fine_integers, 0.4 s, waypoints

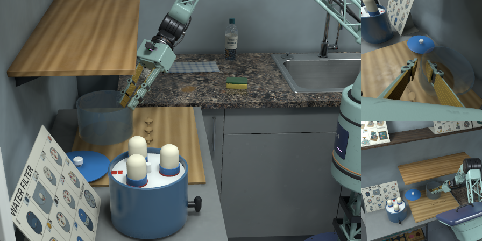R 928 -24 145, 49 58 -65, 76 -64 0, 31. Camera 837 1749 946, -5 -89 -45, -100 5 0
92763,-2397,14479,-23280,-10824,-10817,3131

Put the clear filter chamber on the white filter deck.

94713,147,11546,-23293,-10809,-10844,3130
